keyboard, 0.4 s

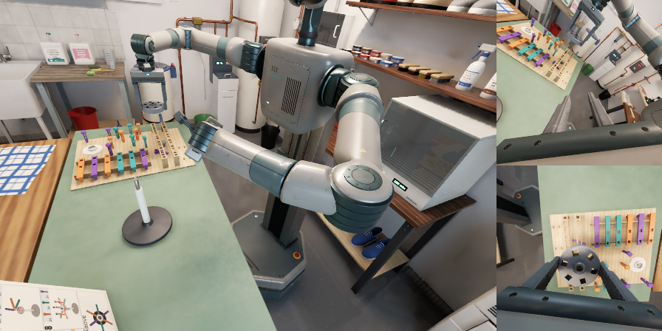R -396 459 993, 1 100 0, -97 1 -26, 95. L -125 419 678, -21 52 83, 48 -68 55, 43. Base. Camera 1595, 6 60 79, 100 -10 0

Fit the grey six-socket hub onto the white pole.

R> x8 L> a83 f14 w72 i13 q5 l9
